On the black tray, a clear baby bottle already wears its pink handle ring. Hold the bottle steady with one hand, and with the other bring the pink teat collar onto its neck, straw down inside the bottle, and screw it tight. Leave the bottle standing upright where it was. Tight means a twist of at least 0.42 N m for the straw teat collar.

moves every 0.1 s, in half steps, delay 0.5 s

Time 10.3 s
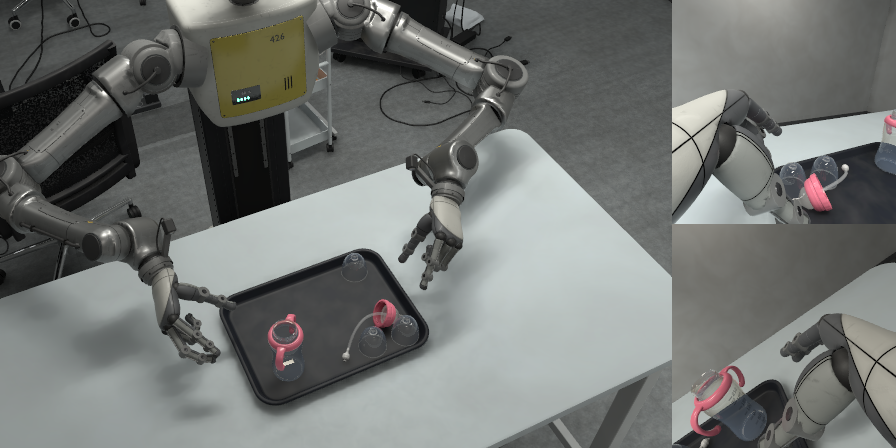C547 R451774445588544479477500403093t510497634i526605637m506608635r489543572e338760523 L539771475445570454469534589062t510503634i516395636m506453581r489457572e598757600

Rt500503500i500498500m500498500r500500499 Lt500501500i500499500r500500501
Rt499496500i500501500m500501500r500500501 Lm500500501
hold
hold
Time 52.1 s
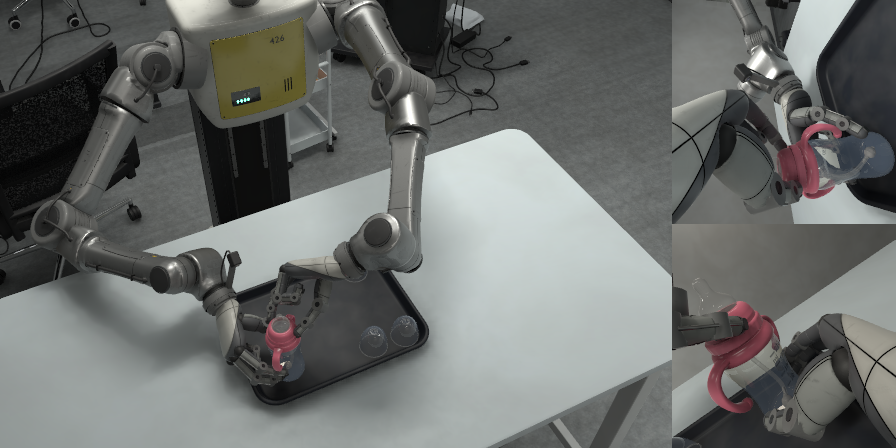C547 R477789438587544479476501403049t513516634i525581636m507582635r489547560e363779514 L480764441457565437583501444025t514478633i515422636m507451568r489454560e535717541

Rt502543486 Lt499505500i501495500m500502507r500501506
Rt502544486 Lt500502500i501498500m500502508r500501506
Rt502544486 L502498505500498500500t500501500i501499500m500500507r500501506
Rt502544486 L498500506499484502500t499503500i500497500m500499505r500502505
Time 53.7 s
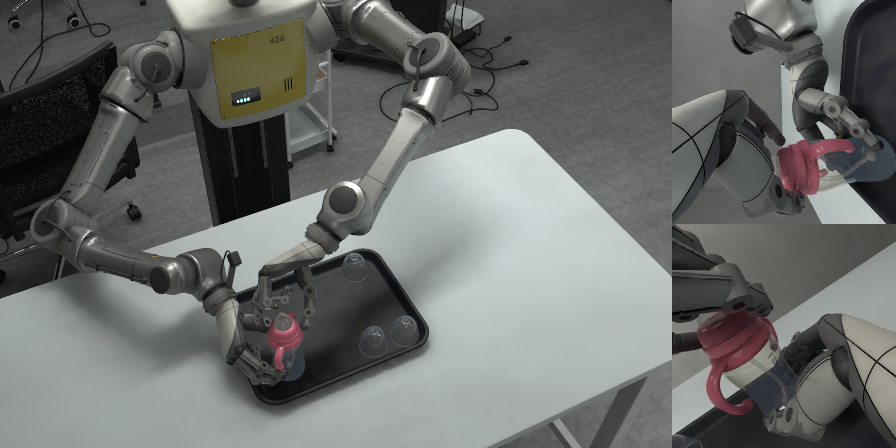C547 R478789439587544479477500403049t513516634i526581636m507582635r489547560e363779514 L479765441497563423600505500039t512487633i516412635m507453580r489457571e552707549

Rt502544486 L502498501t500501500i500501500m500500501r500500501
Rt502544486 Lt500499500i500503500m500500501r500500501
Rt502544486 Lt500504500i500504500
Rt502544486 Li500509500
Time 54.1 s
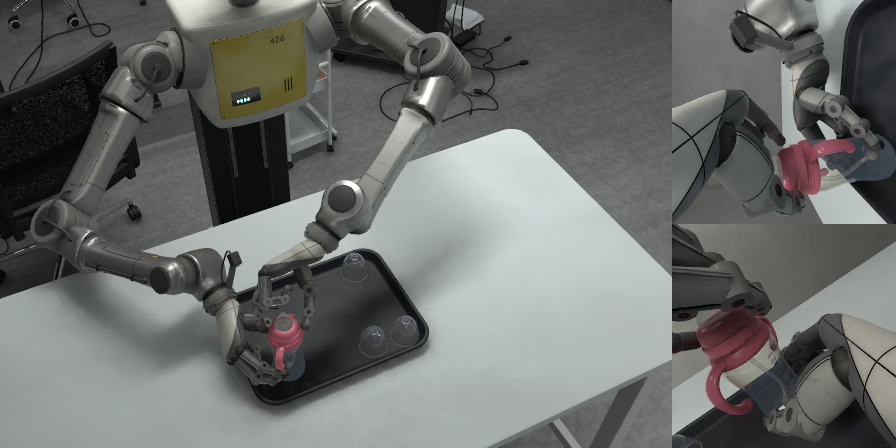C547 R478789439587544479477500403049t513516634i526581636m507582635r489547560e363779513 L479765441497563422600505501038t512487634i516412635m507453580r489457571e552707549

Rt502544486 Li500511500m500500499
Rt502544486 Lt501490499i501508499r500500499
Rt502544486 Lt502477496i503517495m500500497r500500497
Rt502544486 Lt503466493i504527490m500500496
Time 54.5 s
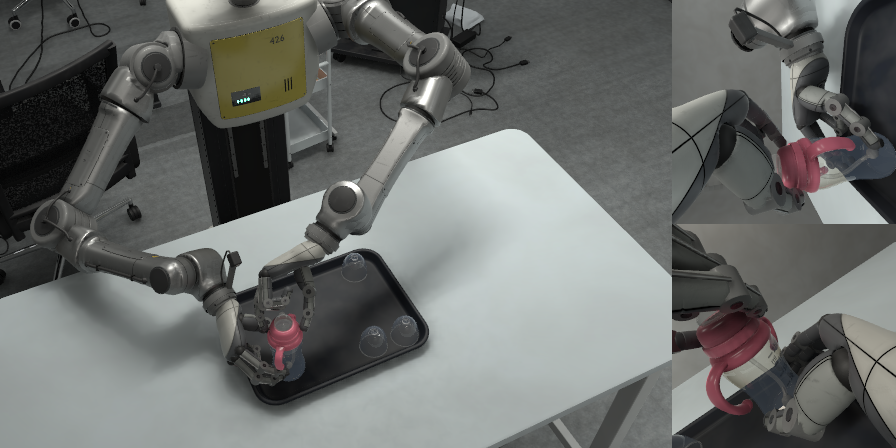C547 R478789439587544479477500403049t513516634i526581636m507582635r489547560e363779514 L479765441497563422600505501034t513485634i516416635m507453581r489457571e552707549

Rt502544486 Lt502469493i504529490r500500497
Rt502544486 L500500504498502499500t503467492i504532489m500500497r500500497
Rt502544486 L503500503500514500500t503467492m500500497r500500497
Rt502544486 L506500502500526500500t503467492m500500497r500500497
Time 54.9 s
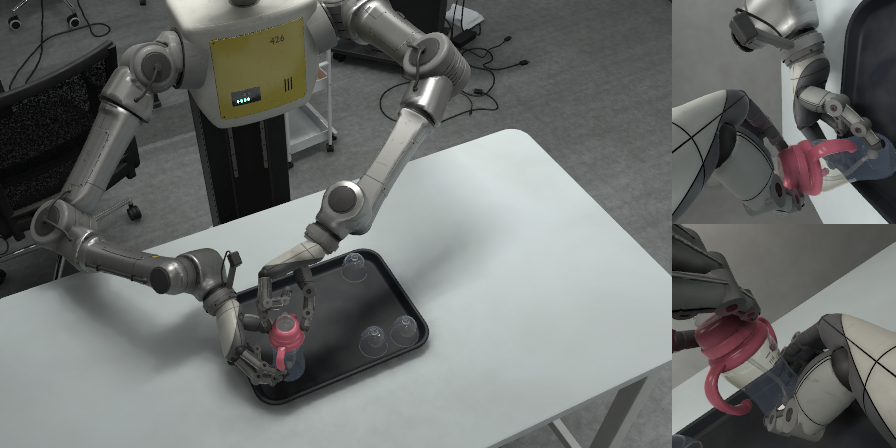C547 R478789439587544479477500403049t513516634i526581636m507582635r489547560e363779513 L479765441497563422600505501030t513484634i516424636m507453580r489457571e552707549

Rt502544486 L506500502500532500500t503467492m500500497r500499497
Rt502544486 L506500502502532501500t502468492i505533488m500500497r500499497
Rt502543486 L506500502502532501500t502468492m500500497r500499497
Rt502543486 L504500502500530500500t502468492m500500497
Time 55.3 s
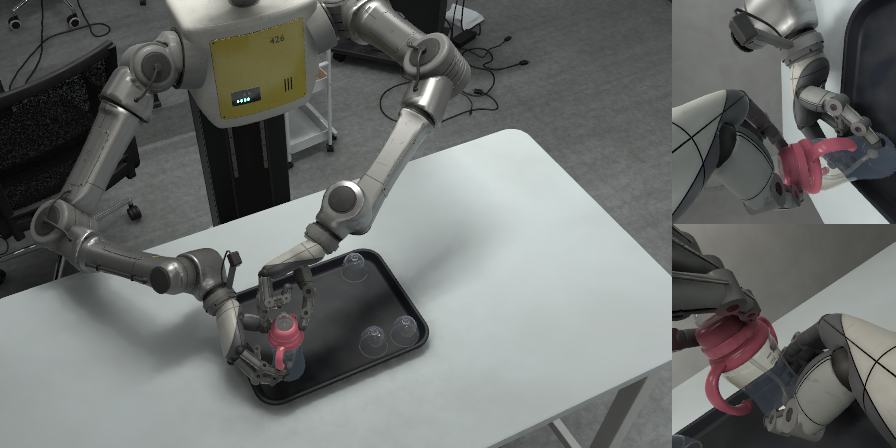C547 R478789439587544479477500403049t513516634i526581636m507582635r489547560e363779514 L479765441496563422600505499027t513482634i517424635m507453575r489457567e552708549

Rt502543486 L504500502500524500500t502469492m500499498r500499498
Rt502544486 L503500503502518501500t502469492m500499498
Rt502544487 L500500504502512501500t501470492m500499499r500498499
Rt502544487 Lt501470492i506534487m500499499
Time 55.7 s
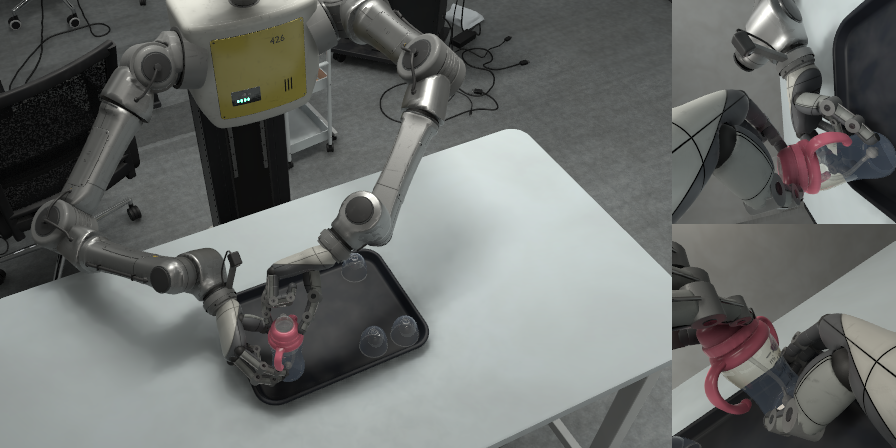C547 R478789438587544478476500403049t513516634i525581636m507582635r489547560e363779514 L480765441480563425597505477026t513481634i515424635m507453571r489456563e549707547

Rt502544486 Lt501470492
Rt502544486 Lt501470492
Rt501534492i499484497m499484496 Lt501477495i505527492
Rt500512499i500494499m500494499 Lt500492499i502509498
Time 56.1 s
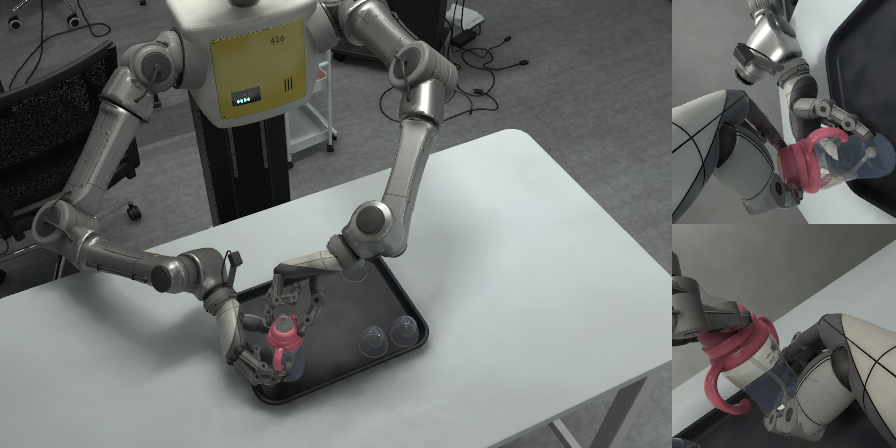C547 R477789438587544478475500403049t513516634i525581636m507582635r489547560e363779514 L480765441469563429593504464026t514480633i515423635m507452568r489455561e545709545

Rt500499500i500501500m501500500 Lt500501500i500499500
Rm501501500
Ri500501500 Lt500501500
Rt500499500m500501500 Li500499500
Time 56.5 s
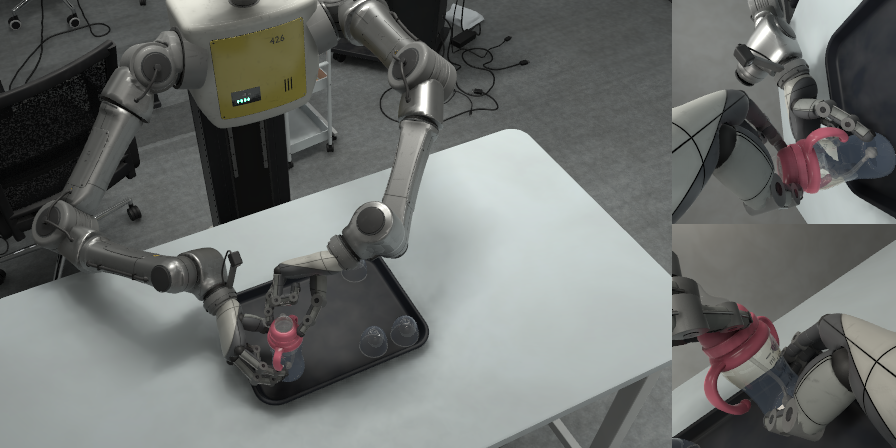C547 R477789438587544478475500403049t513516634i525581636m507582635r489547560e363780514 L480765441469563429593504463027t514480633i515423635m507451568r489453560e544709545

Rt500497500i500502500m500502500 Lt500502500i500497500
Rt499494499i500506500m500506500r500499503 Lt499506500i500492500m500501504r500501503
Ri500510499m500510500r500497506 Lt499509501i501491500m500502507r500501506
Rt500498500i500506500m500507500r500497507 Lm500502508r500501506
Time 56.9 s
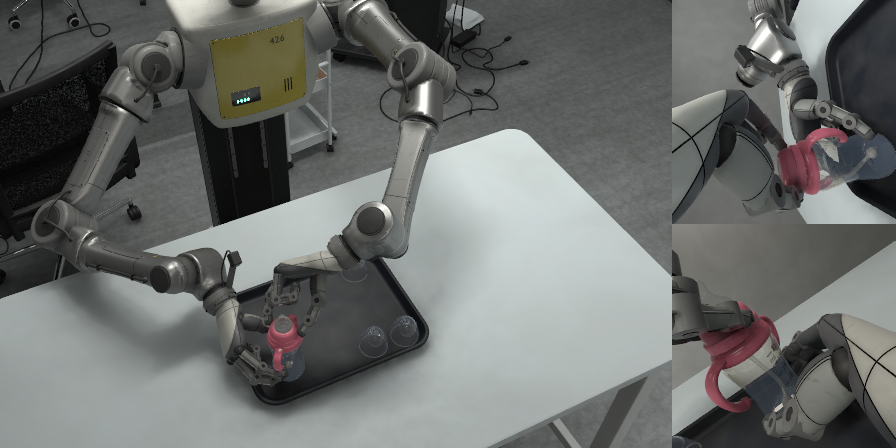C547 R477789439587544479476500403054t513514634i525583636m507584635r489547560e363779514 L480765441468563429593505462030t513482633i515421636m507451568r489453560e544710545

Rt500501500i500501500m500502500r500498507 Lt499505501m500500507r500501506
Rm500498500r500499505 Lt500499500m500500505r500502505
Rt500502500m500497500 Lt501496500
Lt501495500m500500502r500501502
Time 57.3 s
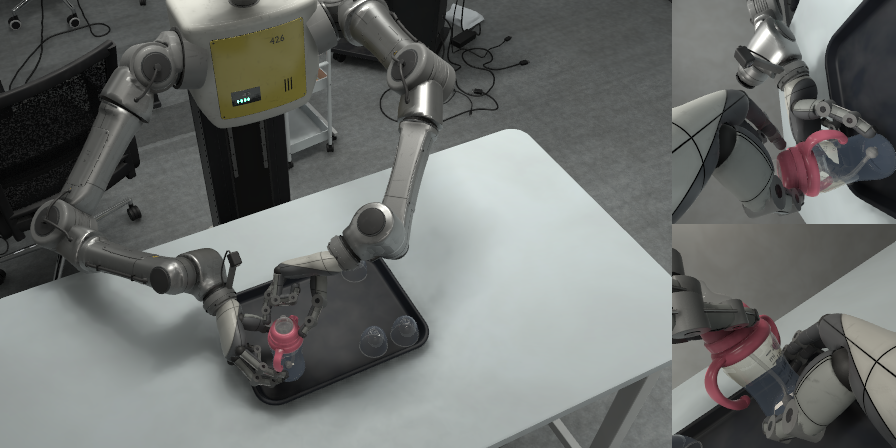C547 R478789439587544479477500403062t512510634i525588636m507588635r489546562e363779514 L480765441468563430592505462036t513486633i515416636m507452570r489454562e544710545

Rr500500501
hold
hold
hold
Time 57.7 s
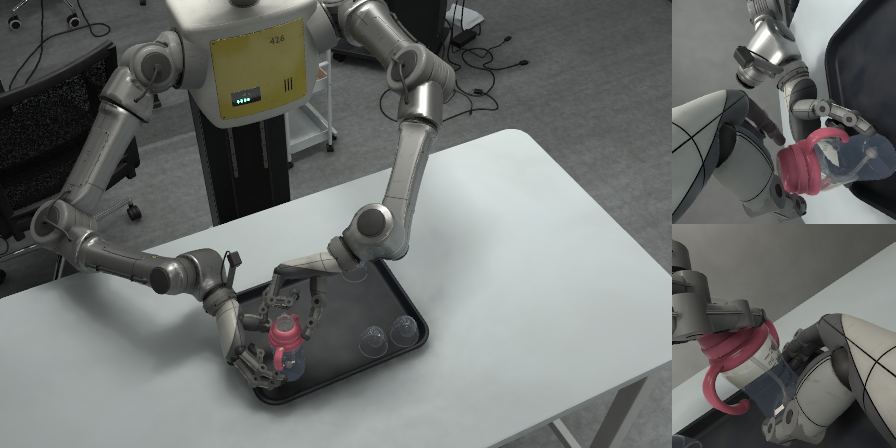C547 R478789439587544479477500403066t512510633i525591635m507592635r489543570e363779514 L480765441468564430592505462043t512491634i516411636m507453579r489456570e544710545

R498496504t500499500i500502500m500502500 L502494505t499504500i500496500
R484492506t499495500i500505500m500505500 L506484516t499507500i500493500e506486507
R468486510t499494500i500506500m500506500 L512472529e518470514
R459480515 L514462534
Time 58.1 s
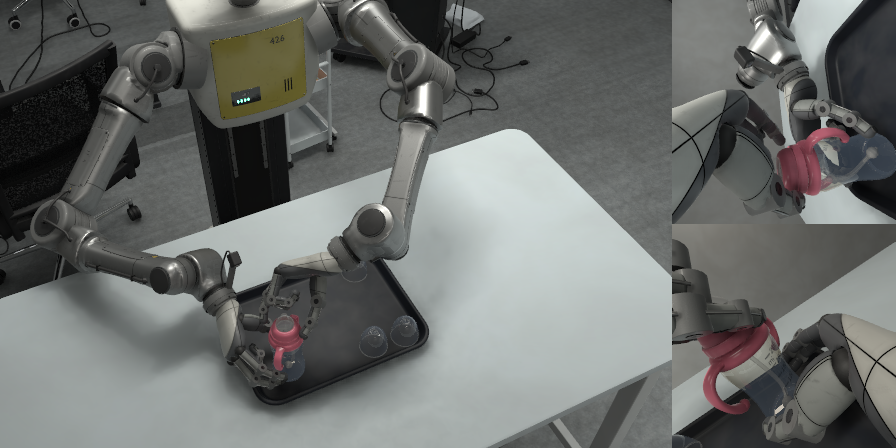C547 R478789439587544479477500403064t512511634i525591635m507591635r489543571e363779514 L480765441468564430592505462039t512488634i516411636m507453580r489457571e544710545

R457476515 L514460534
R458478513 L514462530
R457476510 L514462530
R456474512 L515454532
R458472513 L516448535
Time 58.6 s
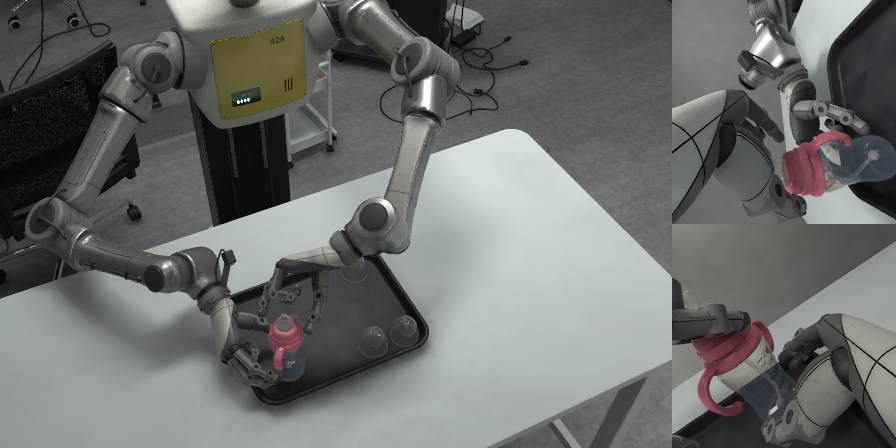C547 R474788439587544479477500403072t511507634i525595636m507595635r489543571e359777515 L481762443468563430592505462048t511493634i516405636m507453580r489457571e547706547

R462472512 L516452535
R468476510 L514456530
R475480509 L510466524
R478484506 L509474519
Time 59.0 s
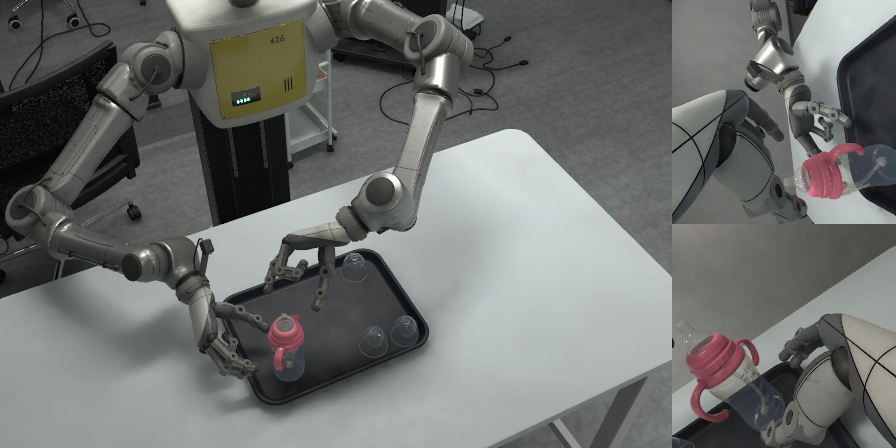C547 R464783442587544479477500403076t511505634i525597636m507597635r489543571e350772518 L484754450468563430592505462050t511494634i516404636m507453580r489457571e553698552

L505484513
R498494504
R501498503
R501498503
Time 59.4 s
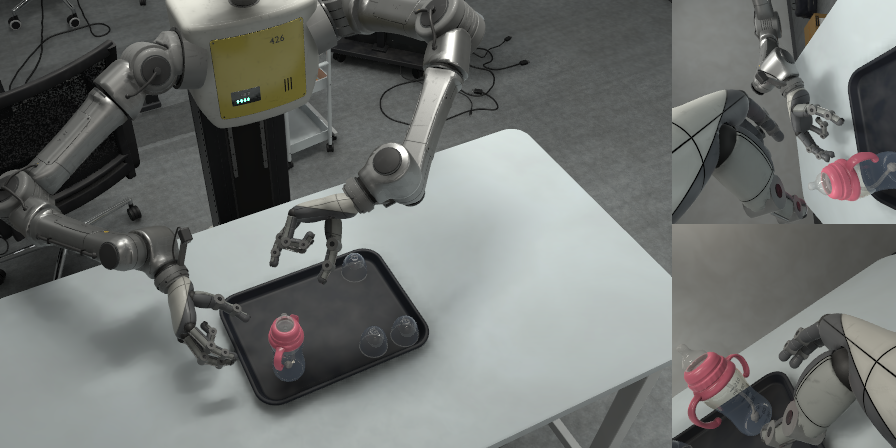C547 R456778444587544479477500403076t511505634i525597636m507597635r489543571e342765521 L487744456468563430592505462050t511494634i516404636m507453580r489457571e558690558

hold
hold
hold
L500500504
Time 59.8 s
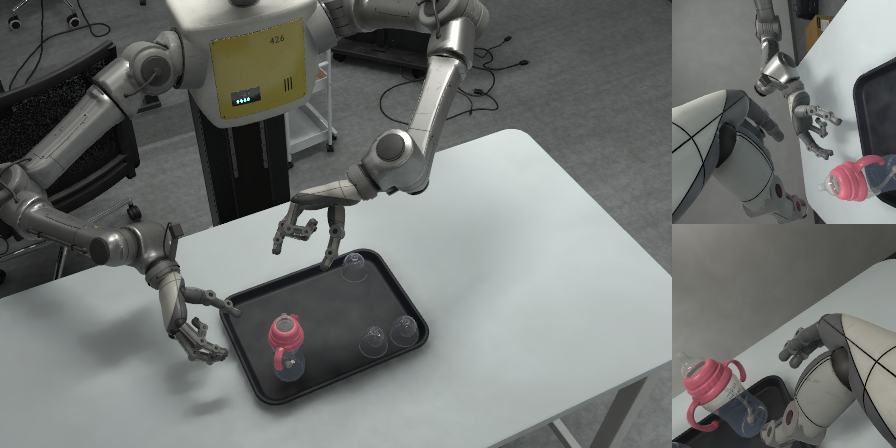C547 R453776445587544479477500403076t511505634i525597636m507597635r489543571e339762522 L488740459468563430592505462050t511494634i516404636m507453580r489457571e559687560

hold
hold
hold
hold
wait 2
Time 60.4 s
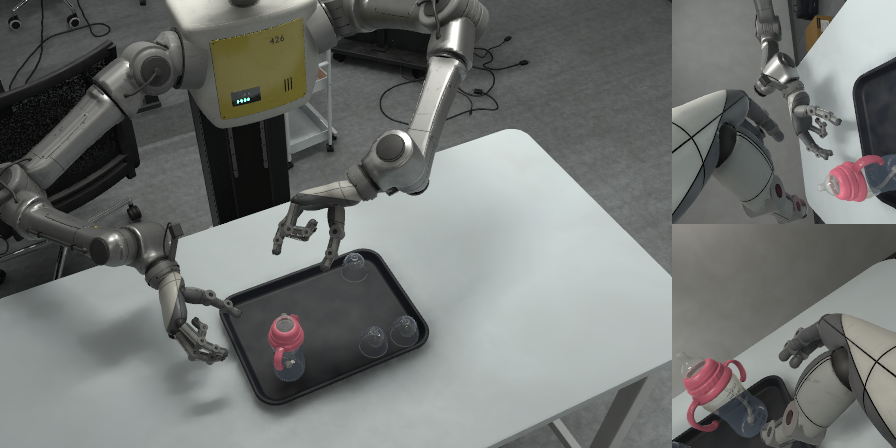C547 R453776445587544479477500403076t511505634i525597635m507597635r489543571e339762522 L488740459468564430592505462050t511494634i516404636m507453580r489457571e559687560

hold
hold
hold
hold
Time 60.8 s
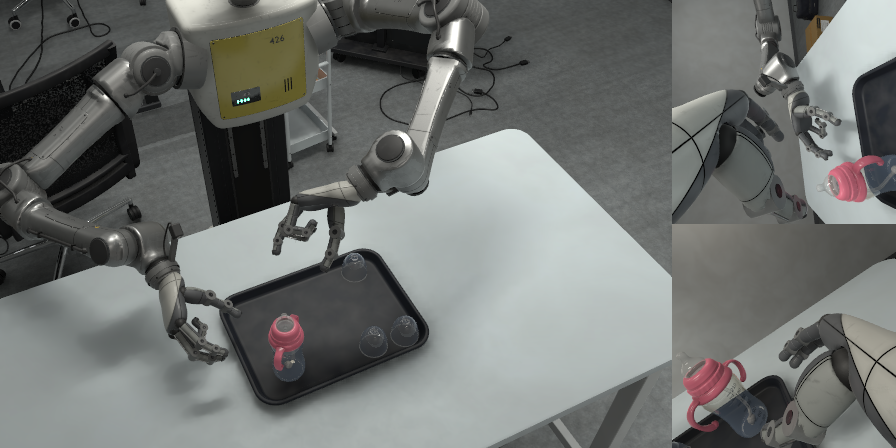C547 R453776445587544479477500403076t511505634i525597635m507597635r489543571e339762522 L488741459468564430592505462050t511494634i516404636m507453580r489457571e559687560

hold
hold
hold
hold
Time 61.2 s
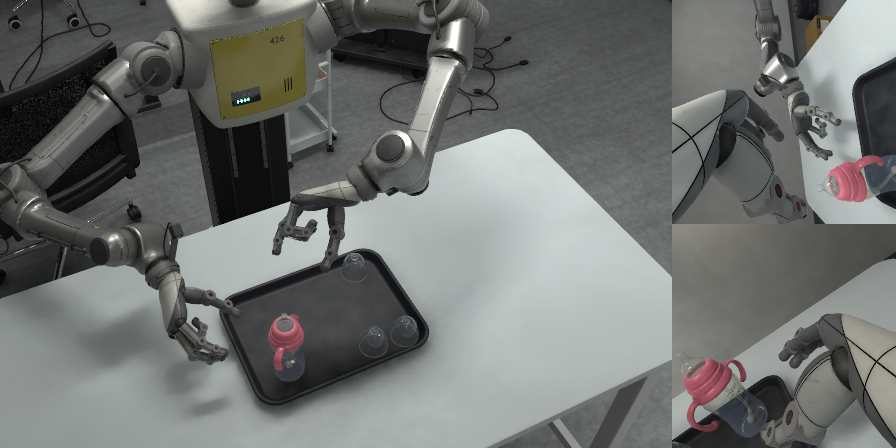C547 R453776445587544479477500403076t511505634i525597636m507597635r489543571e339762522 L488741459468564430592505462050t511494634i516404636m507453580r489457571e559687560

done
